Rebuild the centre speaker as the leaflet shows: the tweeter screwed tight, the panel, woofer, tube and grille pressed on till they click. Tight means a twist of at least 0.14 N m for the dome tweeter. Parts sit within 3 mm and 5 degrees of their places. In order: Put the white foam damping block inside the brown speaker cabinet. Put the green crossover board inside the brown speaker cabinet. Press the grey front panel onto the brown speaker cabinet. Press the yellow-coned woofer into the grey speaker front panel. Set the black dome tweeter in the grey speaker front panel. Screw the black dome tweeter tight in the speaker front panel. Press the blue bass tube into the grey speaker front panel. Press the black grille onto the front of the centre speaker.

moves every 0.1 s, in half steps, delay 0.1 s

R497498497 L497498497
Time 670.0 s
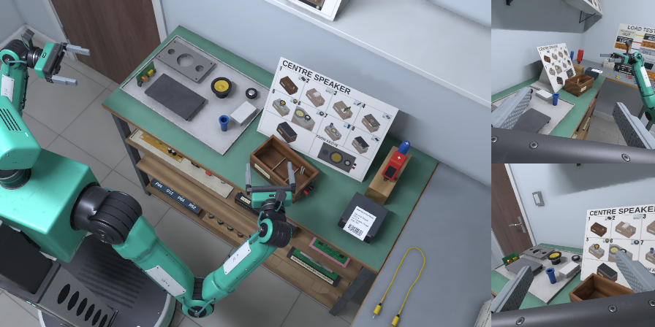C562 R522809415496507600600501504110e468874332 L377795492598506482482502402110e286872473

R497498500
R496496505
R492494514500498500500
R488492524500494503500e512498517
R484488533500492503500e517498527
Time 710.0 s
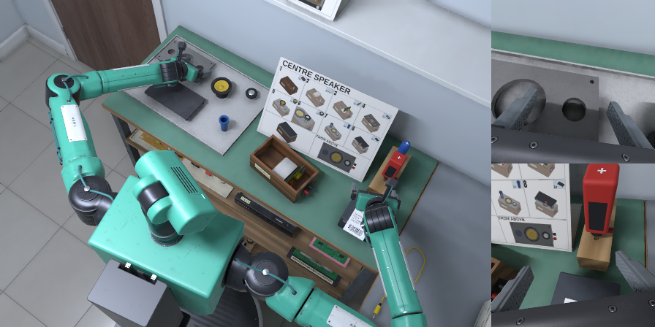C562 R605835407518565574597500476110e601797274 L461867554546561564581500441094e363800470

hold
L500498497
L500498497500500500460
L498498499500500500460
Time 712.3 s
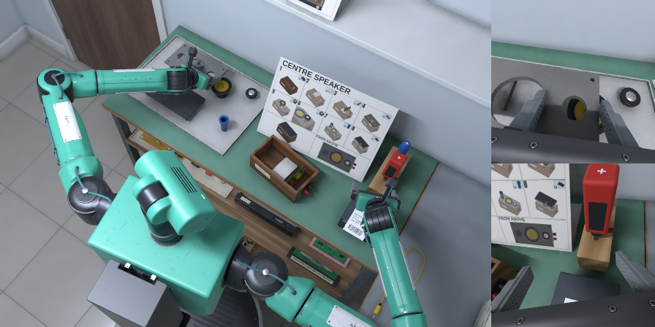C562 R605835407518565574597500476110e601797274 L475846527549561562579500439071e361792469

L555476400503504500500e534498515
L554484402501504498500e539498516
L554488402500504500500e547500518
Re502502501 L555490400500504500500e562500519
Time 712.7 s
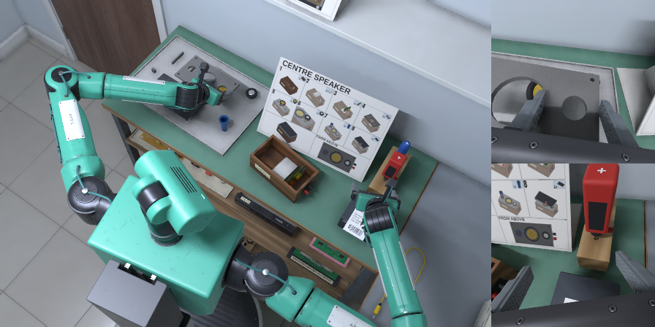C562 R605835407518565574597500476110e601797274 L486842507550561562577500437071e367791471

L555492400500504500500e566502520
L555494400500504500500e575504519
Re502498504 L553500399500504500500e579508517
L555500400500504500500e584508517
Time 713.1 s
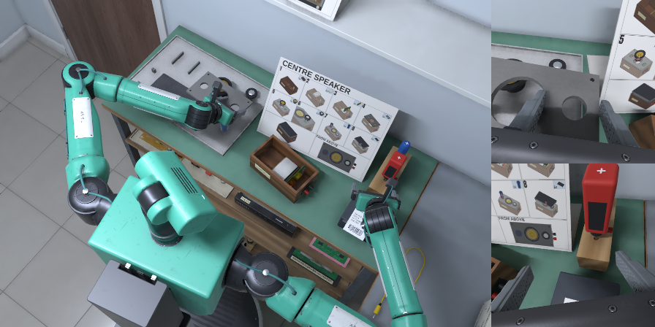C562 R605835407518565574597500476110e601797274 L498841486552561560576500435071e380792475

L554502402500504500500e596508511
L552508398502504501500e601514509
L553506399502504501500e606514503
L552506401500504500500e609514495
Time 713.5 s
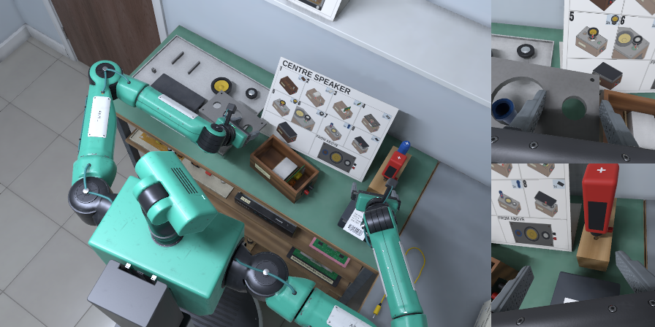C562 R605835407518565574597500476110e601797274 L509842465553561559574500433071e400794478

L552508401500504500500e611514490
L552508401501504498500e611516484
L553508399501504498500
L548508405500504500500
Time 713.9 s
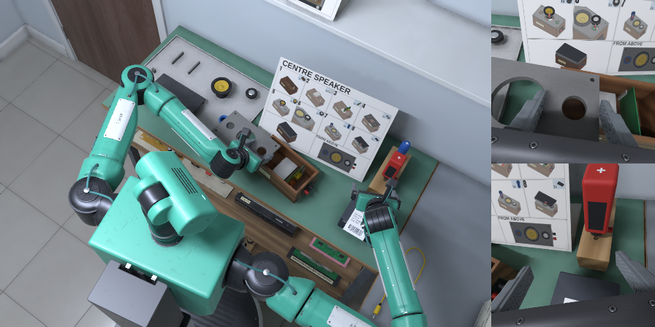C562 R605835407518565574597500476110e601797274 L520844444554561557572500431071e423797475

L529504439
hold
hold
hold
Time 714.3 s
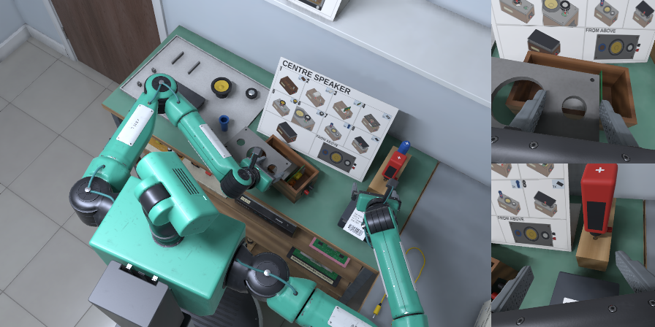C562 R606835407518565574597500476110e601797274 L527845431555561556571500430071e437800471

hold
hold
L524502496502500501500
L549506493
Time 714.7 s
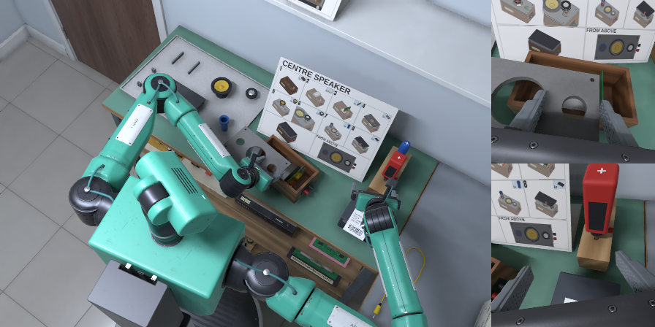C562 R605835407518565574597500476110e601797274 L527845431555561556571500430071e437800471

L562508491e550504479
L560508492503500500500e549504478
L559506494e547506476
L558506492e546508475
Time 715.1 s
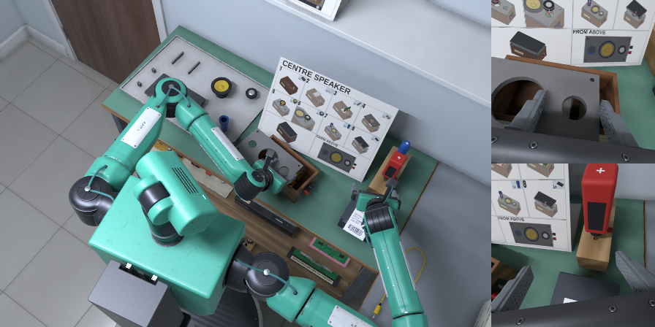C562 R606835407518565574597500476110e601796274 L539847430555561557571501430071e446801467

L552508493500498500500e543508476
L542512493e535510479
L525516494e521512486
L507516498e512506492
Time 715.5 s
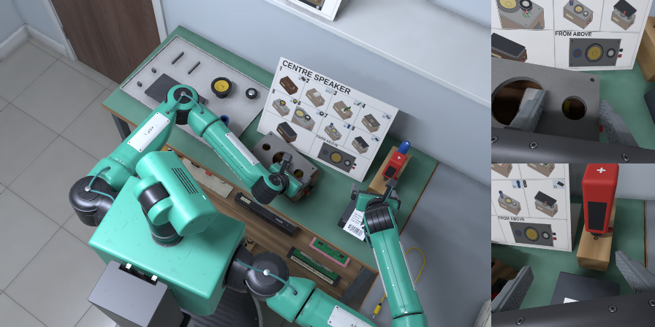C562 R605835407518565574597500476110e601797274 L550850429554561557572501431071e455803462

L497518500e501508498
L497518497
hold
hold
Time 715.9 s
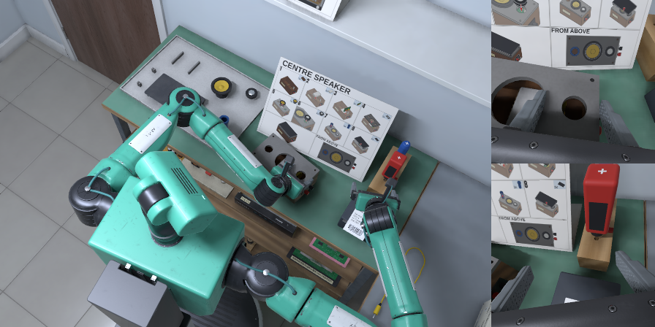C562 R605835407518564574597500476110e601797274 L551852429555560558572501431071e456804461

L498512496500500503500
hold
hold
L498502496
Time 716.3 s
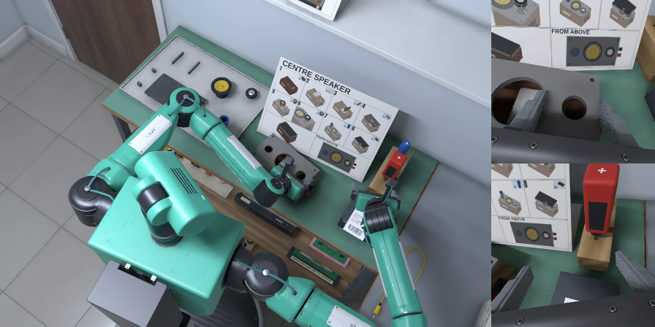C562 R605835407518565574597500476110e601797274 L551852429555559559572501431071e456804461

L498496496
hold
L498494496
hold
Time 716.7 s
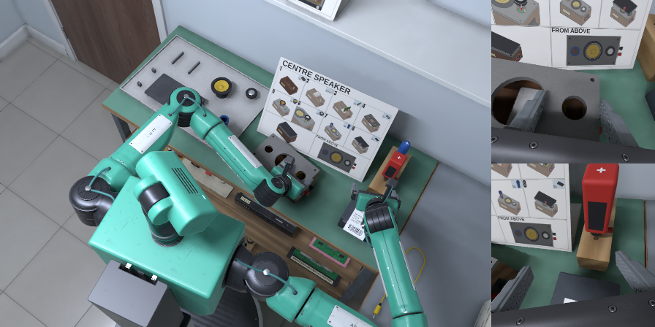C562 R606835407518565574597500476110e601797274 L551852429554561558572501431071e456804461

hold
hold
L497496500500500500514
hold
hold
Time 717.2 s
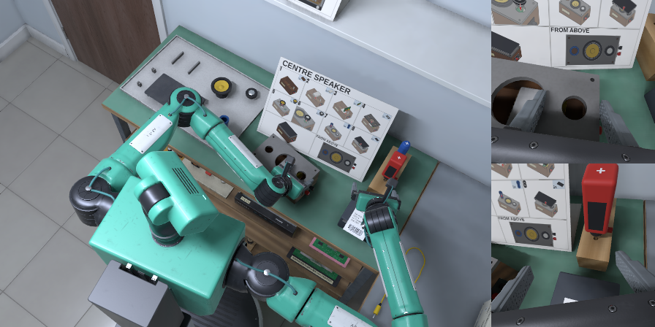C562 R605835407518565574597500476110e601797274 L551852429554561558572501431077e456804461

hold
hold
L497498497
hold
hold
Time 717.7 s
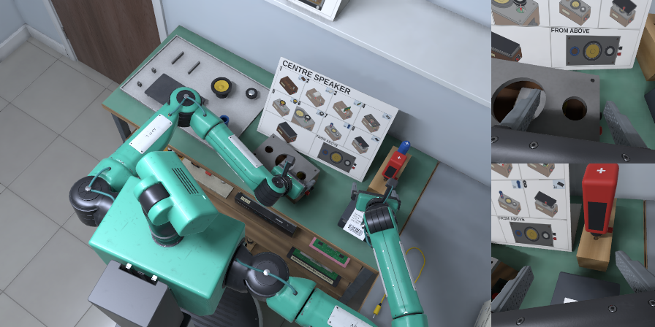C562 R605835407518565574597500476110e601797274 L551852429554561558572501431085e456804461

hold
hold
L497498500
hold
L494498501
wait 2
L498498499
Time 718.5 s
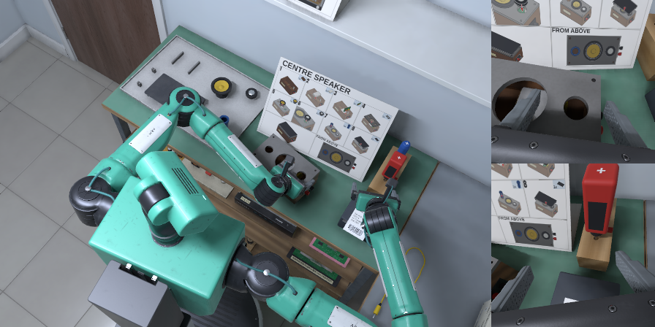C562 R605835407518565574597500476110e601797274 L551852429554561558572501431085e456804462

L496494502
L480478522
L461460545500498500512
L441462570
L429472584498496499505e407472546
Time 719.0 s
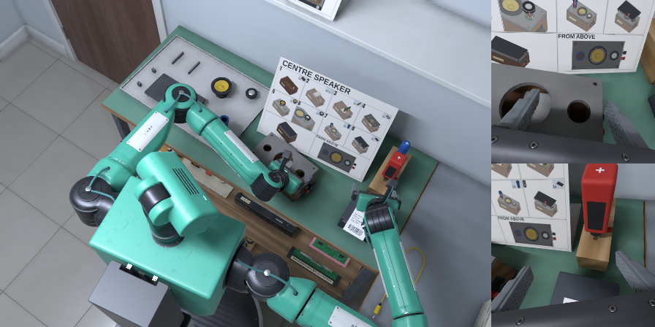C562 R606835407518565574597500476110e601797274 L548848433554561558572501431097e451802465

L423484592
L424486591500496500500
L426490589499496502500
L426494589499496502500e396490521
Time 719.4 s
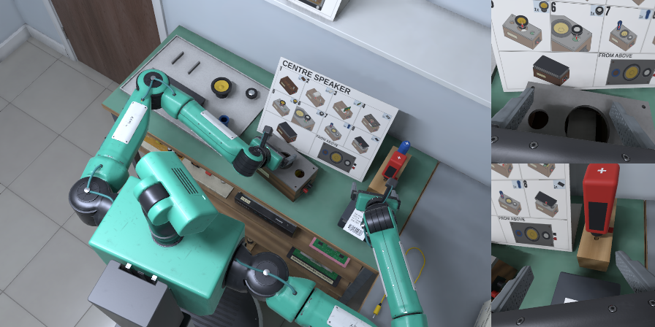C562 R605835407518565574597500476110e601797274 L533844452553561559574501433102e429797474

L424496591500496500500e395484515
L423498592500494500500
L424500591
L424502591499496502500e400494499
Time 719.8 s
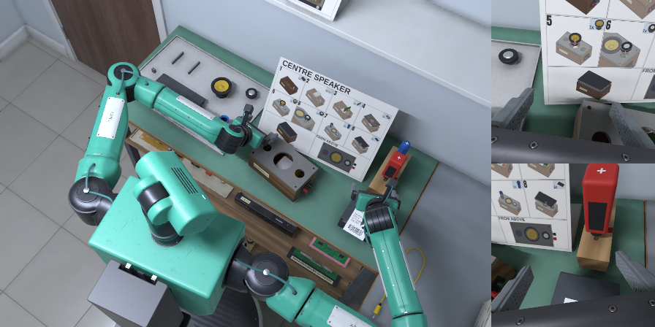C562 R605835407518565574597500476110e601797274 L518843471551562560576501435102e407795477

L423504589499496502500e405494493
L424504591500496500500e409494488
L423508589498496499500e414500485
L424508591498496499500e423502484
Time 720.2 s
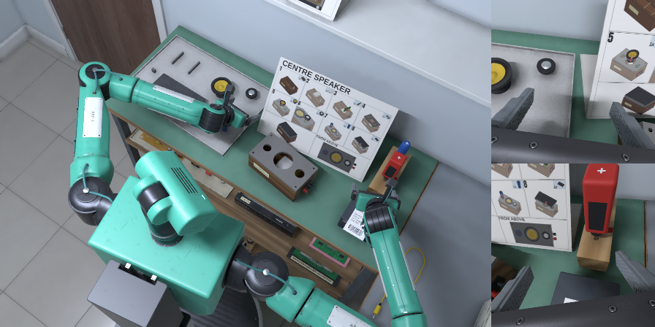C562 R605835407518565574597500476110e601797274 L503844490549563561578501437102e387794476

L424510588500496500500e428500481
L424512591500496500500e437500480
L424512591499496502500e443502482
L428514583499496502500e451502484
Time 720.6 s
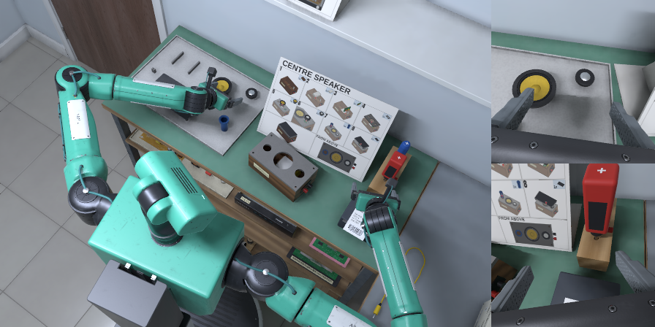C562 R605835407518565574597500476110e601797274 L488847509547563562579500439102e371794473

L454510550e473500489
L481502518
hold
hold
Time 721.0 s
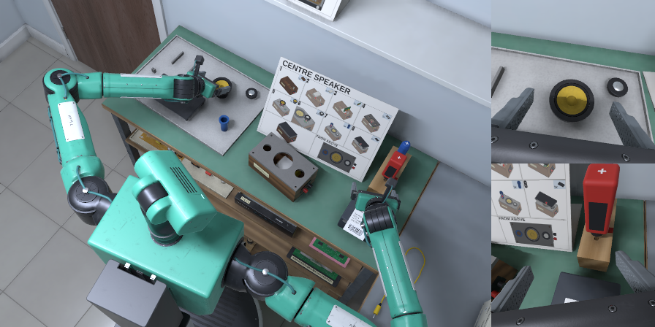C562 R605835407518565574597500476110e601796274 L479849521546564562580500440102e364794470

hold
hold
hold
L501498498
hold
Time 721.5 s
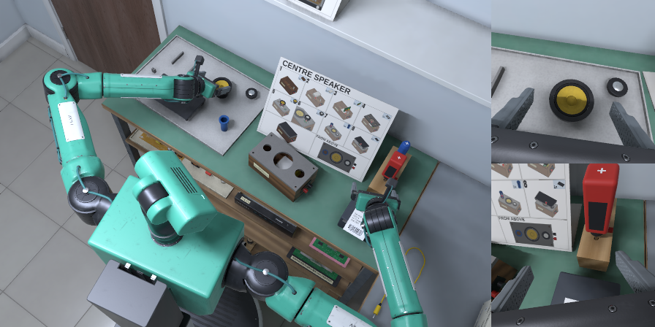C562 R605835407518565574597500476110e601796274 L479849521546564562580501440102e364794470

hold
hold
L505516509
L514534521
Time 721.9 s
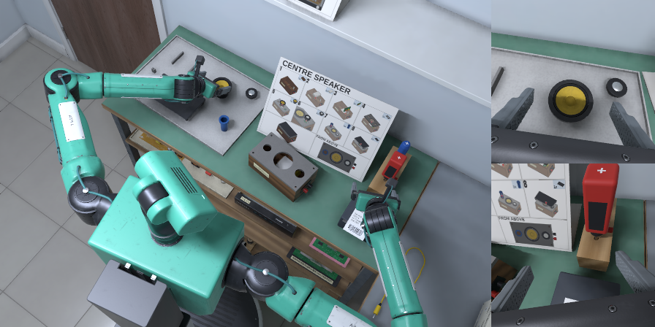C562 R605835407518565574597500476110e601796274 L479849521546563562580501440102e364794470

L517544527
L514540524
L509534515e521518506
L504526508e516508505
